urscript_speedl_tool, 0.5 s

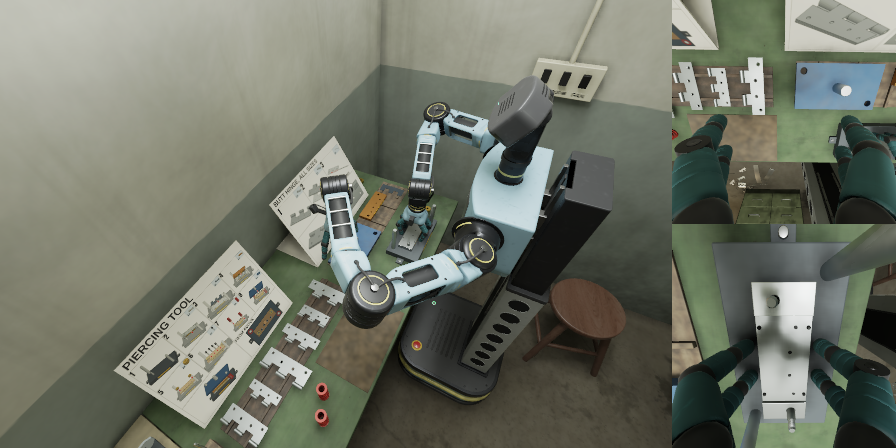R 217 963 780, 0 100 0, 87 0 -49, 59, tips 19 -37 130, 19 37 131, -19 38 131, -19 -37 131. L -46 782 607, 0 100 0, 49 0 87, 112, tips 19 66 131, 19 -66 131, -19 -66 131, -19 66 131. Base. Camera 1002, -6 75 66, 100 8 0

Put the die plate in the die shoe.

speedl(in_tool([0.009, -0.006, -0.050, 0.00, 0.00, -0.06]), a=5) # right
rq_move(119) # right
set_thumb([0.000, 0.001, 0.002]) # right
set_index([0.000, 0.000, 0.000]) # right
set_middle([0.000, -0.002, 0.000]) # right
set_ring([0.000, 0.003, 0.000]) # right
speedl(in_tool([0.000, 0.000, 0.000, 0.00, 0.00, 0.00]), a=5) # left
rq_move(0) # left
set_thumb([0.000, 0.000, 0.000]) # left
set_index([0.000, 0.000, 0.000]) # left
set_middle([0.000, 0.000, 0.000]) # left
set_ring([0.000, 0.000, 0.000]) # left
set_base([0.000, 0.000, 0.000])
